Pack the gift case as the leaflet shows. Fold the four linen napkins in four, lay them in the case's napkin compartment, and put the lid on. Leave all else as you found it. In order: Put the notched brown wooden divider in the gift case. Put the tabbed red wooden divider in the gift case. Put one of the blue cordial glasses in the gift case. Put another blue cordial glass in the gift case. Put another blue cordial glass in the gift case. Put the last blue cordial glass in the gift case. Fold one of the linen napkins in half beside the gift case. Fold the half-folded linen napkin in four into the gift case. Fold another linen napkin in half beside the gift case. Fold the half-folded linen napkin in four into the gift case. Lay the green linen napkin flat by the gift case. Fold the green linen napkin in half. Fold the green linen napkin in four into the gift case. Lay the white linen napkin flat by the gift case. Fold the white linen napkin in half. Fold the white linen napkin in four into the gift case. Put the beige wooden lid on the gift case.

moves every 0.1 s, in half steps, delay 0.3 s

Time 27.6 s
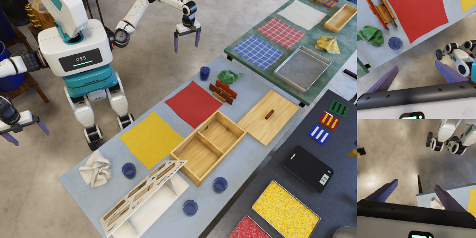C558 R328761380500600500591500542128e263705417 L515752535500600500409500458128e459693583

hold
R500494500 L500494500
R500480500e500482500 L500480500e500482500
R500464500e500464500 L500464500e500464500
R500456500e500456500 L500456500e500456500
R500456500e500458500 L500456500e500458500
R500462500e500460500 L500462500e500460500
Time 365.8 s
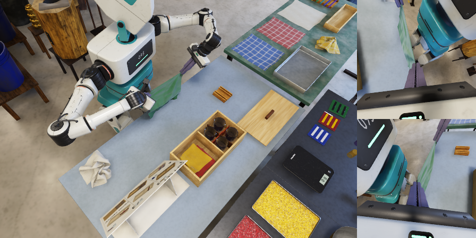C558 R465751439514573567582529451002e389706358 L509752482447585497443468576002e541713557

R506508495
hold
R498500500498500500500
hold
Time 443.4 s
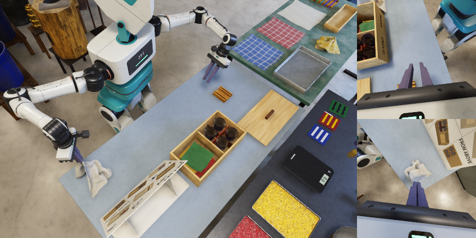C558 R395751350501600500507500400001e337700394 L545769486461586468436500577022e534719573

R560508538500490500500 L500498496493500509500
R562508540500490500500 L498496496493500509500
R564508540500490500500 L498496496493502509500
R564508540502490500500 L498496496493502509500
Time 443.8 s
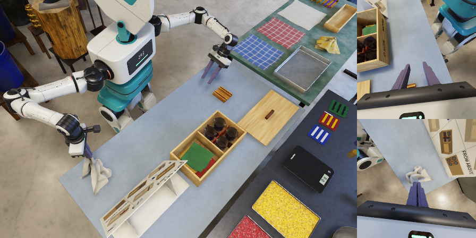C558 R406752357500600500514500401001e341700388 L544769485457582463436500577044e534720573

R562508538502490500500 L498498496493500511500
R562506538500490498500 L498498496491500511500
R560502540500488498500 L498496496491500509500
R560496538500490500500 L497496494493500509500
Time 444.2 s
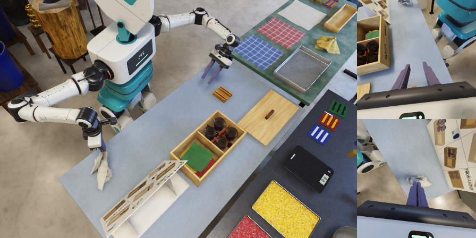C558 R420754366499600500521500402001e350704378 L544768484451577460437500577044e534722573

R558492536500490500500 L497496494493502509500
R556486536502490500500 L497498494493502509500
R554478539502490500500e588528459 L498498496493500509500e500504500
R552472539500490500500e587508467 L498498496493500509500e500500500
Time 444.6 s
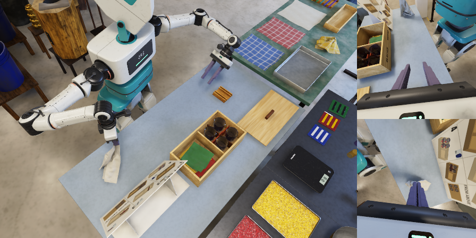C558 R433754374500600499528500404001e365712366 L543767483445571455437500578044e534723572

R550466537500490500500e578484478 L498496496493500509500e500514496
R548462537500490500500e571468483 L495496494493502511500e499514494
R548458535500490500500e569458489 L495498494493500511500
R546456537500490500500e568458493 L495496494493500509500
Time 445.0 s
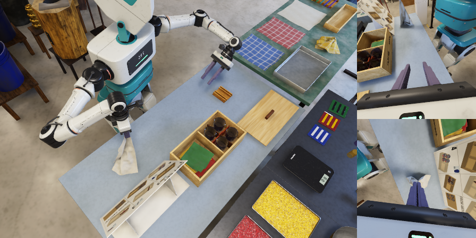C558 R445749382500600500536500407001e384714359 L543766482440564452437500578044e534725572

R546456537502490498500e564458499 L495496494493500509500
R546456537502490498500e563458504 L493496495491502509500
R548456535502490500500e563456508 L493496495493502509500
R548456537500488500500e558450512 L495496494493500511500
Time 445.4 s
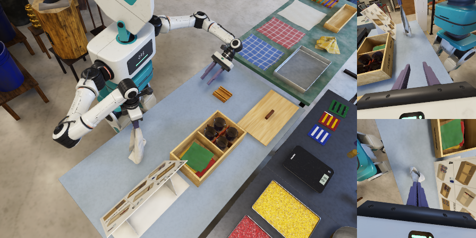C558 R455740390499600499542500409001e399705357 L542766481436557449438500578044e534727571

R546456537500488498500e548440519 L495498494493500511500
R546458539500490498500e543438524 L493498495493502509500
R547462541502490500500e541438528 L493496493493502509500
R547464543500490500500e538438532 L493496493493500509500
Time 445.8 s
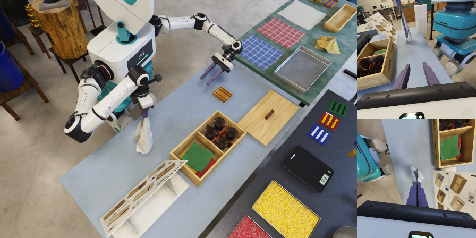C558 R465730399499600500550500413001e412693360 L541765480431549446438500579044e534729570

R547466545500490498500e534436537 L495496494493500509500
R547470547500490498500e532438541 L495496494493500509500
R547474547500490498500e538450540 L495496492493500511500
R547476549502490500500e548466539 L495498494493502511500
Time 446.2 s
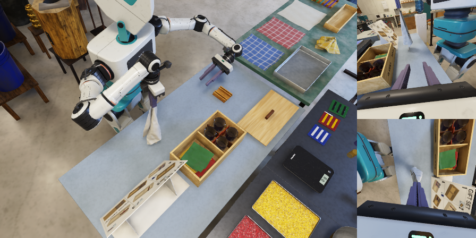C558 R475722408499600500556500417001e420679367 L539764478428541444439500579044e535731568

R548478551502490500500e550474541 L495496494493502509500
R546480554500490498500e543468548 L493496495493500509500
R546480556500490498500e540466552 L493496495493500511500
R548478555500490498500e544474552 L495496494493500509500
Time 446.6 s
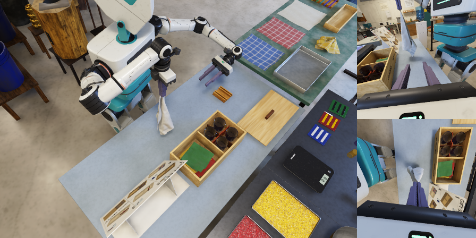C558 R486716419499600500562501422001e431670377 L538763477425532443440500580044e535733567

R548480551500490500500e547484549 L495496492491500509500
R541482546500492500500 L495496494493502509500
R534486541502492498500 L496498496495502509500
R527488531502494498500 L498498496496500504500
